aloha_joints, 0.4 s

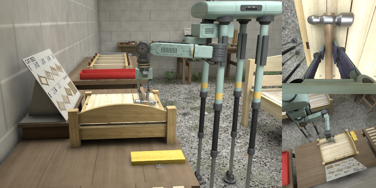R joints -98 96 85 110 -94 -94 77, 568 326 110, 0 5 -100, 100 0 0, 22. Torso joints 595. Base. Camera 686 1658 489, -7 -96 -26, -100 8 -1
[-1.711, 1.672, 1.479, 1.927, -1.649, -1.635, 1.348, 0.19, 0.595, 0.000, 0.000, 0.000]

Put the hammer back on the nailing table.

[-1.710, 1.725, 1.415, 1.904, -1.718, -1.678, 1.360, 0.00, 0.595, 0.000, 0.000, 0.000]
